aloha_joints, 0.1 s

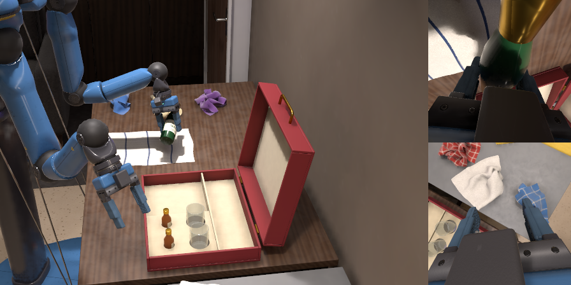R joints 35 20 117 0 -102 0, 517 -522 306, 48 -34 -81, -57 -82 0, 70. L joints 11 -4 116 16 -99 74, 447 230 110, 24 -22 -94, 95 -12 28, 57. Torso joints 740. Base. Camera 853 -1522 1172, -11 84 -53, 99 14 1
[0.200, -0.077, 2.022, 0.272, -1.734, 1.290, 0.61, 0.614, 0.357, 2.047, 0.004, -1.777, -0.002, 0.75, 0.740, 0.000, 0.000, 0.000]

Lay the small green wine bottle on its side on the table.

[0.256, -0.097, 2.008, 0.343, -1.765, 1.360, 0.50, 0.615, 0.357, 2.048, 0.005, -1.777, -0.002, 0.75, 0.740, 0.000, 0.000, 0.000]
